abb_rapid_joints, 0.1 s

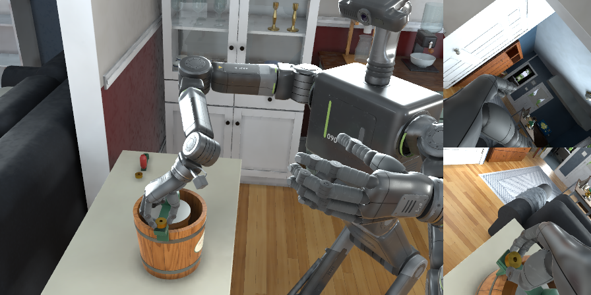R joints 95 36 -106 103 52 -78 98, 528 -162 241, 0 0 -100, 93 -37 0, 23, tips 15 28 124, 24 65 125, 6 65 125, -10 43 56, -22 42 51. L joints 52 37 13 101 84 -64 72, 504 303 679, 25 -96 16, -96 -27 -11, 96, tips 15 12 123, 21 -106 124, 4 -106 125, -13 -107 122, -28 -104 102. Torso joints 337. Base. Camera 897 631 964, -49 -71 -50, -83 55 4
T_ROB_R: MoveAbsJ [94.7,35.9,-106.3,103.3,51.7,-77.6,97.9], vmax, fine, tool0;
T_ROB_R: g_MoveTo 22.5;
T_ROB_R: Set_thumb [14.8,27.6,124.1];
T_ROB_R: Set_index [24.0,65.3,125.1];
T_ROB_R: Set_middle [6.1,65.0,124.7];
T_ROB_R: Set_ring [-10.1,43.1,55.6];
T_ROB_R: Set_little [-21.9,41.6,51.0];
T_ROB_L: MoveAbsJ [51.9,37.2,13.3,100.6,83.5,-64.4,72.0], vmax, fine, tool0;
T_ROB_L: g_MoveTo 96.0;
T_ROB_L: Set_thumb [15.0,12.0,123.1];
T_ROB_L: Set_index [21.1,-105.6,124.2];
T_ROB_L: Set_middle [4.0,-106.2,125.3];
T_ROB_L: Set_ring [-12.6,-106.9,121.5];
T_ROB_L: Set_little [-28.1,-104.4,102.2];
Set_torso [337.4];
Set_base [0.0,0.0,0.0];

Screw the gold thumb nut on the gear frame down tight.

T_ROB_R: MoveAbsJ [92.7,27.3,-103.7,94.6,57.7,-94.6,118.9], vmax, fine, tool0;
T_ROB_R: g_MoveTo 7.6;
T_ROB_R: Set_thumb [16.2,37.8,121.6];
T_ROB_R: Set_index [23.0,60.2,123.7];
T_ROB_R: Set_middle [5.7,60.0,122.7];
T_ROB_R: Set_ring [-10.3,43.5,55.4];
T_ROB_R: Set_little [-21.2,40.8,51.6];
T_ROB_L: MoveAbsJ [51.6,37.1,13.4,100.7,83.6,-64.4,71.8], vmax, fine, tool0;
Set_torso [338.9];
